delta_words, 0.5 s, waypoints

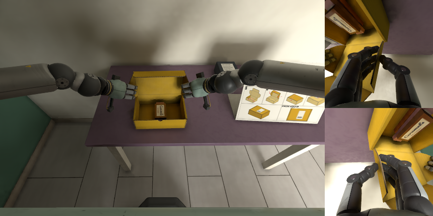R 116 498 496, -42 71 56, -86 -12 -49, 0, tips 0 -9 144, 23 8 146, 0 6 146, -23 6 146. L -147 497 487, 41 71 58, -87 12 47, 0, tips 0 8 145, 23 -7 147, 0 -8 146, -23 -8 147. Base. Head 0 52. Camera 658, 0 79 61, 100 0 0

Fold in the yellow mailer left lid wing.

R left 21 down 9 near 12 tipaway 6 cw 19 tipleft 6t500512495i500494497m500491495r500496498 L right 20 down 8 near 11 tipaway 7 ccw 19 tipright 6 open 1t500486493i500509496m500506497r500508497 B500500500
